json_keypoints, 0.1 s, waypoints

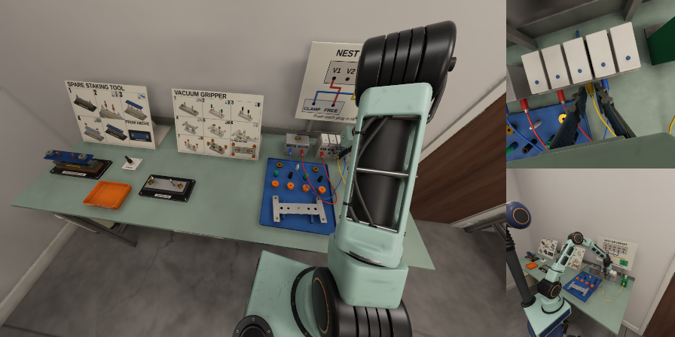R 613 -62 65, 27 6 -96, 17 -99 -2, 21. Base. Camera -9 157 649, 58 18 -79, 30 -95 0
{"arm": {"points": [580.6, -69.4, 180.9, 609.1, -41.9, 65.8, 616.0, -82.0, 65.1]}, "base": [0.0, 0.0, 0.000]}

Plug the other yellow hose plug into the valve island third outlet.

{"arm": {"points": [573.5, -71.2, 194.8, 602.0, -43.7, 79.7, 608.9, -83.8, 79.0]}, "base": [0.0, 0.1, 0.000]}
